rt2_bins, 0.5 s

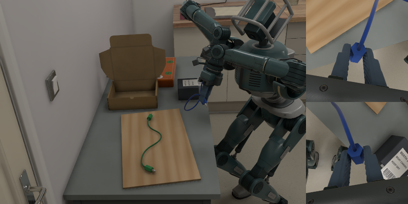R 311 -71 1005, 28 -16 -95, 43 -86 27, 22. L 468 107 1002, 37 -3 -93, -88 -33 -34, 22. Base. Camera 1267 1149 1730, -41 -77 -49, -86 50 -7

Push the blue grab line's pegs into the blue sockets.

0 128 128 128 128 128 128 254 128 128 128 128 128 128 255 128 128 128
